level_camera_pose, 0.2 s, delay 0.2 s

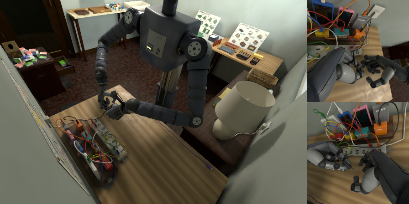R -174 702 611, 78 49 -38, -61 50 -61, 18, tips 17 24 106, 17 70 108, 6 44 74, -10 40 65, -21 39 60. L -170 674 577, -29 49 82, 63 -55 55, 0, tips 14 -35 124, 16 -54 126, 6 -45 62, -10 -43 56, -22 -42 51. Base. Camera 856, 9 72 69, 99 -12 0
R456676403578549462439550439018t500500500i500500500m500500500r500500500l500500500 L457669394471549582563445555000t500500500i500500500m500500500r500500500l500500500 B500500500

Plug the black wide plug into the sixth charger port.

R448678407563562453424536446018t500499500r500501501 L455670389472564572564457563000t502487496i502512495l501500500
